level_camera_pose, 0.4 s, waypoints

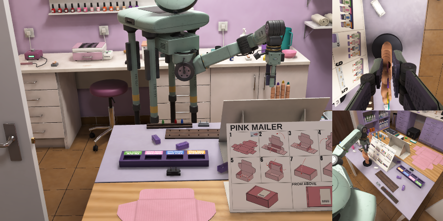R 456 574 1697, 0 100 0, 3 0 100, 14. Base. Camera 830, -1 38 93, 100 4 0
R614644674500600500503500600014 B500500500

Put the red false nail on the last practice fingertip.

R614641674500600500503500600014
